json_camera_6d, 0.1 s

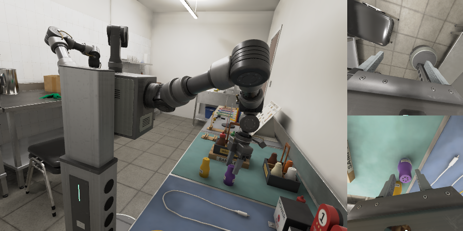R 250 222 735, -24 94 24, 15 28 -95, 52. L -612 -197 1327, -10 96 27, 93 18 -30, 110. Base. Camera 462, 10 -96 -27
{"right": {"position": [0.250, 0.222, 0.735], "rotation": [0.958, 0.192, 0.212, 0.153, 0.282, -0.947], "gripper": 0.052}, "left": {"position": [-0.612, -0.197, 1.327], "rotation": [0.339, -0.217, 0.915, 0.935, 0.184, -0.303], "gripper": 0.110}, "base": [0.000, 0.000, 0.000]}

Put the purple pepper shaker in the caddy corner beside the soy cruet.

{"right": {"position": [0.249, 0.225, 0.735], "rotation": [0.959, 0.190, 0.211, 0.153, 0.281, -0.947], "gripper": 0.052}, "left": {"position": [-0.612, -0.197, 1.327], "rotation": [0.340, -0.217, 0.915, 0.935, 0.184, -0.303], "gripper": 0.110}, "base": [0.000, 0.000, 0.000]}
